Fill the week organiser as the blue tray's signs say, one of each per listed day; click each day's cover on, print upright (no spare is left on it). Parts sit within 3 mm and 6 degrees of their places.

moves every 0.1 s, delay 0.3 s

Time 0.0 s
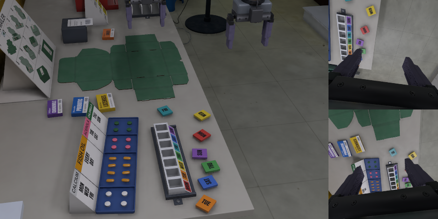C536 R486641553500600500599500516094e476597643 L559636510500600500599500516094e593592593

hold
B499499503
B498495512
B497491523
B495486535
B493482546
B492479555
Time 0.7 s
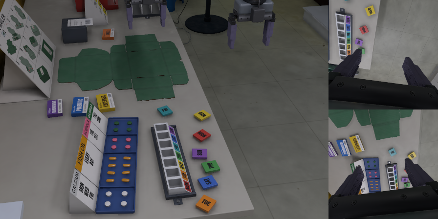C536 R486641552500600500598500520094e473597641 L562636512500600500598500520094e592592595

B491476562
B491473568
B490471573
B490470575
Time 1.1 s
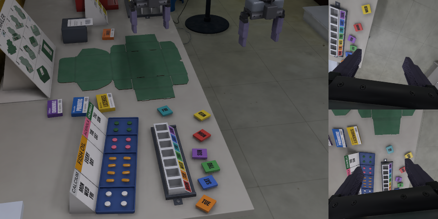C536 R491641545500600500593500535094e463597631 L572636518500600500594500535094e588592605

B490469576
B490470575
B490471573
B491473568
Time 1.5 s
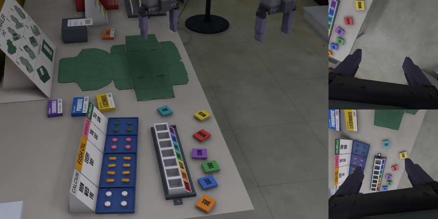C536 R498641537500600500583500556094e452597614 L583636529500600500583500556094e579592618

B492476562
B492479553
B493483544
B495487534
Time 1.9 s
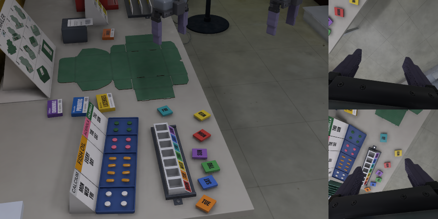C536 R507641531500600500569500572094e446597596 L592636541500600500569500572094e569592627

B497491524
B498495512
hold
hold
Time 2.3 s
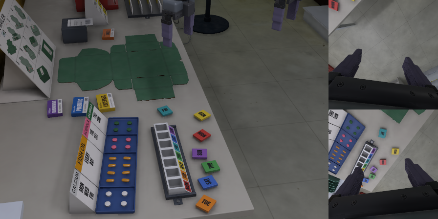C536 R512641529500600500561500579094e444597587 L595636548500600500561500579094e563592631

hold
hold
hold
R500500499500501500500
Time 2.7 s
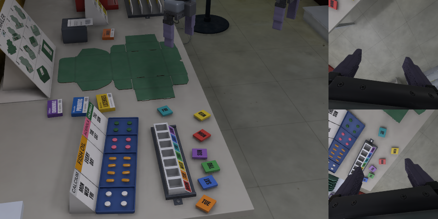C536 R512641529500600500560500580094e444597587 L595636548500600500560500580094e563592631

R500500496500503500500
R499501491499508501500
R499501485499514501500e505503492
R498501478498519501500e510505491
R498502473498524501500e511505487
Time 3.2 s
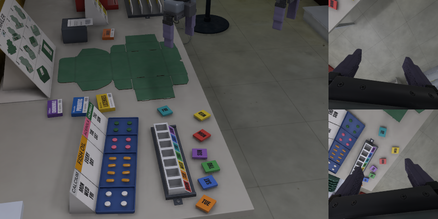C536 R512641527499600499565501576094e444597585 L595636549500600500560500580094e563592631

R497501468498529501500e512505483
R497499465497533501500e514505481
R496498463497536501500e515506479
R495497461497539501500e517505477
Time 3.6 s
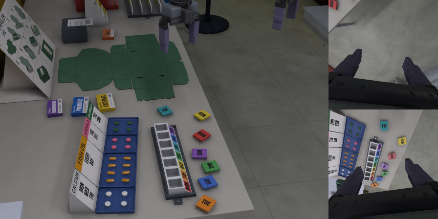C536 R511642515497600497588504548094e449599580 L595636548500600500560500580094e563591631

R495496459497542500500e518504476
R495495459497543499500e518502476
R494494461498542498500e518501476
R494493463498542497500e517500477
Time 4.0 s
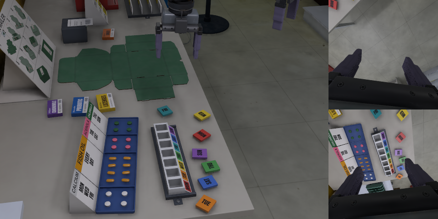C536 R509640498494600496599505490094e457601570 L595636548500600500560500580094e563592631

R494492466498541497500e516499478
R495491469499538498500e516498479
R496492473500535498500e515498481
R496493477500531497500e512497483
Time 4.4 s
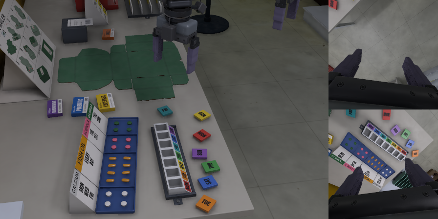C536 R506637482496600497573501432094e464602560 L595636548500600500560500580094e563592631

R496494481501526497500e510497486
R497495485501521498500e509497489
R499496489500516499500e506498492
R499498494500510499500
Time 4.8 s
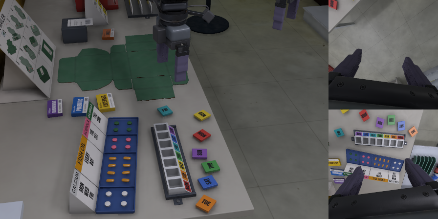C536 R504634471499600499533500406094e470600552 L595636549500600500560500580094e563591631

R500499497500504500500
R500500499500501500500
R500500500
R500500501
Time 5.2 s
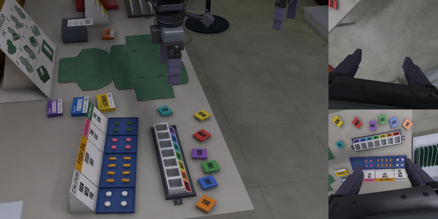C536 R504633468500600500516500401094e472600549 L595636549500600500560500580094e562591631

hold
R500501500 L500501500
R500505500e500505500 L500504500e500505500
R500510500e500510500 L500510500e500510500
R500514501e500515500 L500515500e500515500
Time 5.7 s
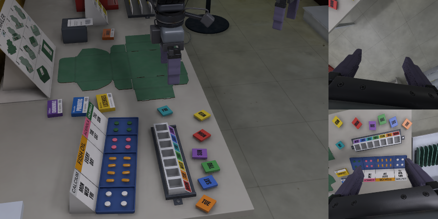C536 R504633468500600500516500401094e472600549 L595636548500600500560500580094e562591631

R500518500e500518500 L500518500e500518500
R500522500e500520500 L500522500e500520500
R500525500e500521501 L500525500e499521500
R500524500e500521501 L499524500e499521500
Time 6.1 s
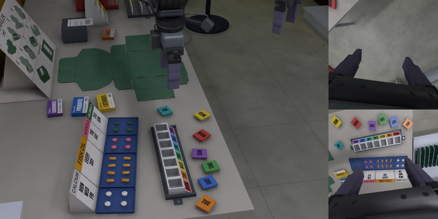C536 R504638468500600500516500401094e472606550 L595641548500600500560500580094e562598631

R500521500e500520500 L500521500e500521500
R500519500e500520500 L500519500e500520500
R500520500e500520500 L500520500e500520500
R500519500e500520500 L500519500e500520500
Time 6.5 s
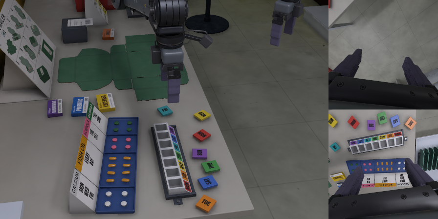C536 R504649468500600500517500401094e472615550 L595652548500600500560500580094e562607631

R500520500e500520500 L500520500e500520500
R500519499e500520499 L500519500e500520500
R500520500e500520500 L500520500e500520500
R500519500e500520500 L500519500e500520500
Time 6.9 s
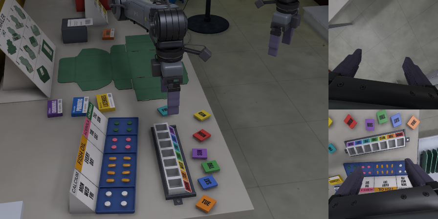C536 R504658468500600500517500401094e472624550 L595661548500600500560500580094e562616631

R500520500e500520500 L500520500e500520500
R500520500e500520500 L500521500e500520500
R500519500e500520500 L500520500e500520500
R500519500e500520500 L500519500e500520500
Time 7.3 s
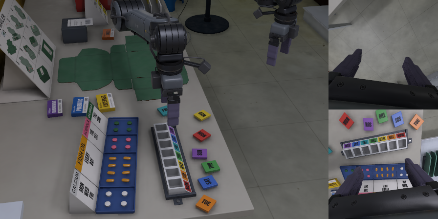C536 R504667468500600500517500401094e472633550 L595669548500600500560500580094e562625631

R500521500e500520500 L500520500e500520500
R500520500e500520500 L500520500e500520500
R500519500e500520500 L500519500e500520500
R500519500e500520500 L500519500e500520500
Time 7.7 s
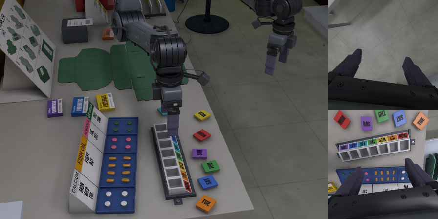C536 R504675468500600500517500401094e472642550 L595679548500600500560500580094e562634631

R500520500e500520500 L500520500e500520500
R500520500e500520500 L500520500e500520500
R500517500e500520499 L500516500e501520500
R500511500e500518498 L500511500e502518500
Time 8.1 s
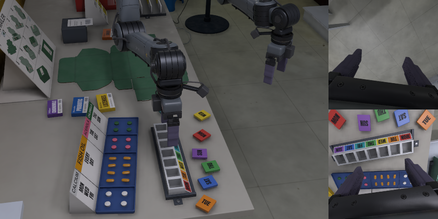C536 R504684468500600500517500401094e472651550 L595687548500600500560500580094e562642631

R500506500e500510498 L500506500e501510500
hold
hold
R500501500
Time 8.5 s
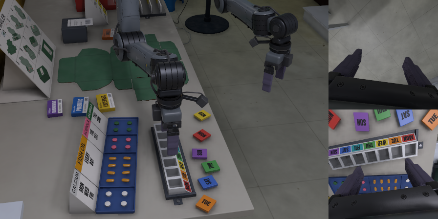C536 R504691468500600500516500401094e472658549 L595694549500600500560500580094e563650631

hold
L500501500
R497501497500501500460
R490503489500501500460
R481506479500502500460
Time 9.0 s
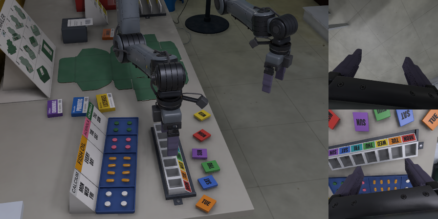C536 R504691468500600500517500401094e472658549 L595694549500600500560500580094e562649631

R474508470500503500460
R470510465500503500460
R468513463500504500467
R467516463500504500500
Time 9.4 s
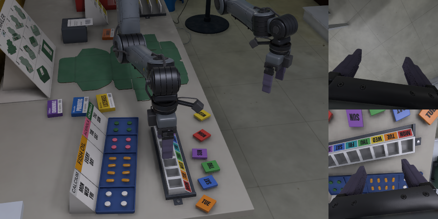C536 R498693461500600500514500401066e473656544 L595694549500600500560500580094e562650631

R468519464499504500500
R470522466499504500500
R475524471499503501500
R481525478499502501500
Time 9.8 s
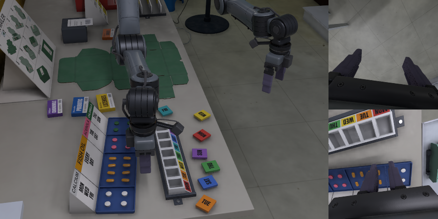C536 R484699445501600501508501400025e473651532 L595694548500600500560500580094e562650631

R489524488499502500500
R495521495
R499517499
R500511500
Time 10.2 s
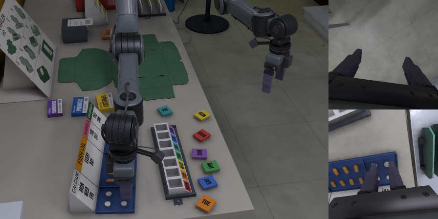C536 R474710434500600500504500400025e473646523 L595694548500600500560500580094e562650631

hold
hold
hold
R500500500500500500488
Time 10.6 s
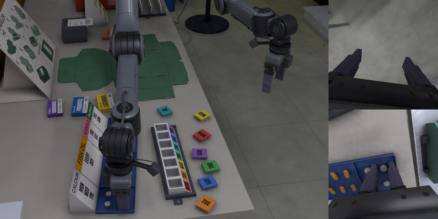C536 R473716433500600500503500400025e474645522 L595694548500600500560500580094e562649631

hold
hold
hold
hold
R501491500
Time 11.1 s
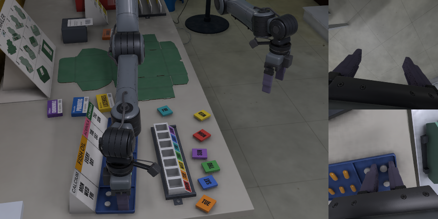C536 R473716433500600500503500400016e474645522 L595694548500600500560500580094e562649631

R503480501
R514478508
R529482515
R542490521
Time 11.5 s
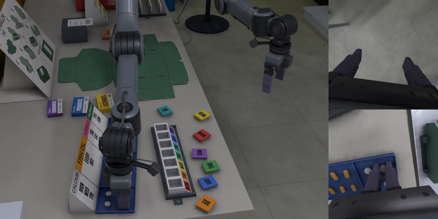C536 R474713433500600500503500400015e473646523 L595694549500600500560500580094e562649631

R549497522
R549501520
R547502516
R536504510
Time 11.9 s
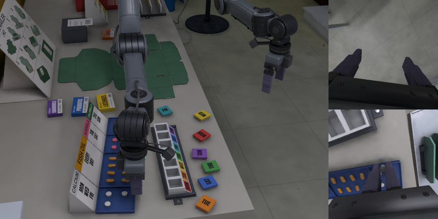C536 R488706440500600499503499400015e477650530 L595694549500600500560500580094e562649631

R522508505
R509507502
hold
hold
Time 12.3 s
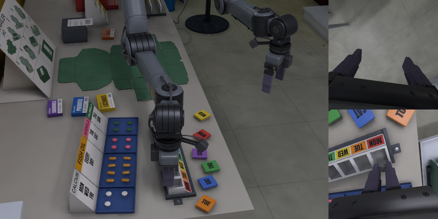C536 R506708446500600500503500400015e483650533 L595694548500600500560500580094e563649631

hold
R500500500500500500508
hold
R500500500
hold
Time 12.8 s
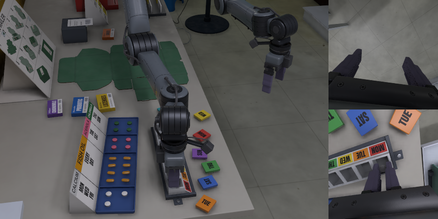C536 R507709446500600500503500400015e483650533 L595694548500600500560500580094e562649631

R499500500
R491496499
R479492497
R462493495
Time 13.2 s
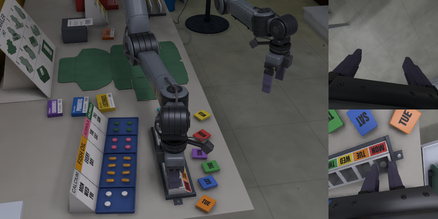C536 R507709446500600500503500400023e483650533 L595694548500600500560500580094e562649631

R447498493
R442502493
R444505493
R459511495
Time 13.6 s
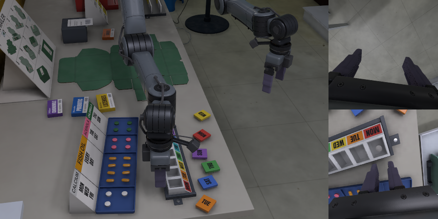C536 R491707444500600500503500400023e477651533 L595694548500600500560500580094e562649631

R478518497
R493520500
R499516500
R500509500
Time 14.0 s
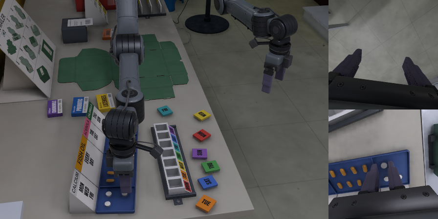C536 R473712442500600500503500400023e473651532 L595694548500600500560500580094e562650631

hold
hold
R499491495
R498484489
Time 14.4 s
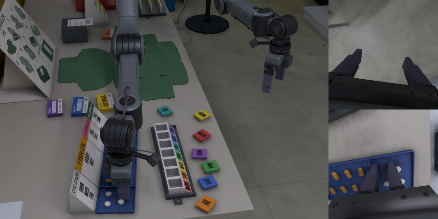C536 R473716442500600500503500400023e473651532 L595694548500600500560500580094e562649631

R496490482
R495501481
R497509488
R499512496e498496494
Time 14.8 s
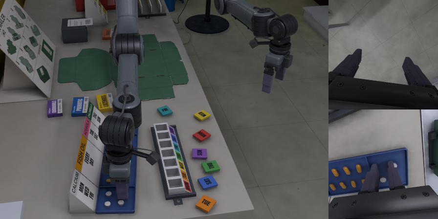C536 R472712438500600500503500400023e473649528 L595694548500600500560500580094e562649631

R500509500e497500499
R500503501
R501500500500500500500
hold
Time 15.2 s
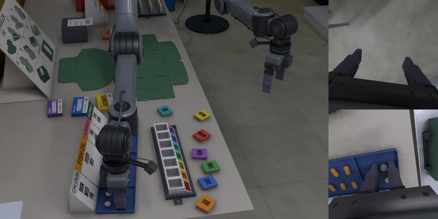C536 R471716434500600500503500400023e472646524 L595694549500600500560500580094e562649631

R500500500500500500490
hold
R500500500
hold
R501498500
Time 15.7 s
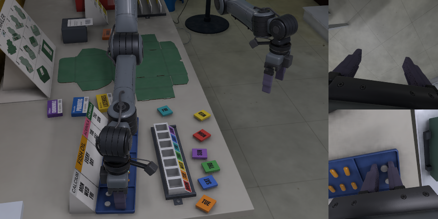C536 R471716434500600500503500400023e472646524 L595694548500600500560500580094e562650631

R502487503
R504476508
R514478523
R526485539
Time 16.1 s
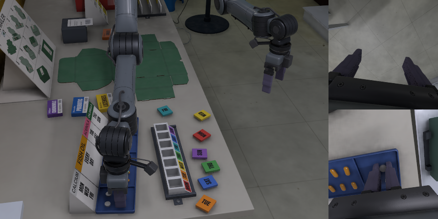C536 R472714435500600500503500400015e472647525 L595694548500600500560500580094e562650631

R536494549
R541499550
R545501545
R547502538
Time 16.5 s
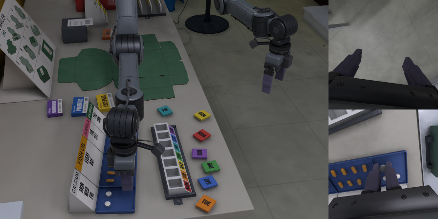C536 R480706447500600499503499400015e473654540 L595694548500600500560500580094e562649631

R537506525
R523509513
R511506504
R503502501
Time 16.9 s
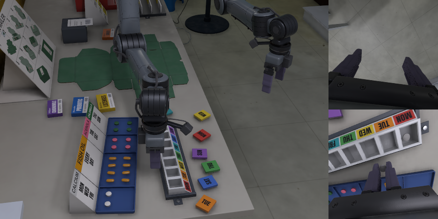C536 R499707465500600500503500400015e473658551 L595694549500600500560500580094e562649631

hold
hold
R500500500500500500508
hold
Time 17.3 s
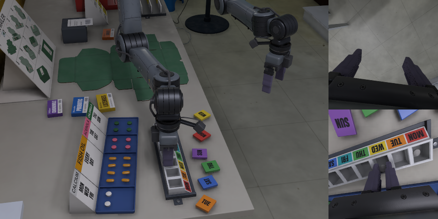C536 R503709467500600500503500400015e474658552 L595694548500600500560500580094e562650631

hold
hold
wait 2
R498499499
R490496494
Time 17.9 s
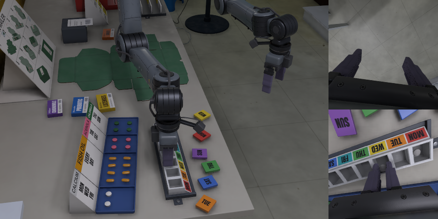C536 R503709467500600500503500400023e474658552 L595694548500600500560500580094e562650631

R479493487
R465494477
R454497471
R448499468
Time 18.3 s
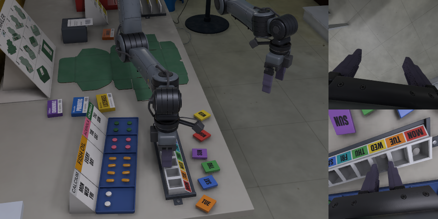C536 R500708465500600500503500400023e473658550 L595694549500600500560500580094e562650631

R447500467
R449502468
R454506471
R469513481
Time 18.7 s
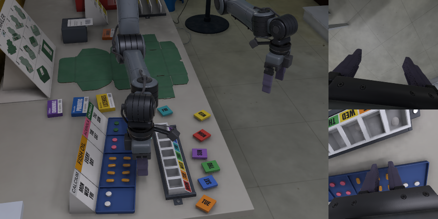C536 R477707451500600500503500400023e471655540 L595694549500600500560500580094e562650631

R484519491
R495519498
R500514500
R500507499
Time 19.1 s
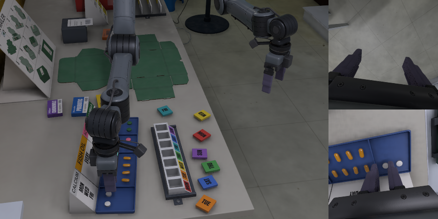C536 R463711442500600500503500400023e469651531 L595694548500600500560500580094e562650631

hold
R500500500
hold
R500500500500500500490
